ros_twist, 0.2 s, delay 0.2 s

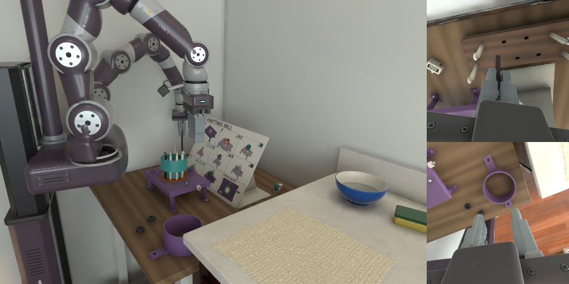R 329 -233 353, 0 0 -100, 1 -100 0, 36. L 453 378 172, -1 1 -100, 99 -12 -1, 7. Base. Camera 84 -978 599, 35 88 -32, 93 -37 1

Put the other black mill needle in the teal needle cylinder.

right_twist: {linear: {x: 0.000, y: 0.000, z: 0.000}, angular: {x: 0.00, y: 0.00, z: 0.00}}
right_gripper: {position: 0.036}
left_twist: {linear: {x: -0.052, y: -0.091, z: 0.098}, angular: {x: -0.04, y: 0.02, z: -1.79}}
left_gripper: {position: 0.000}
cmd_vel: {linear: {x: 0.000, y: 0.000}, angular: {z: 0.00}}
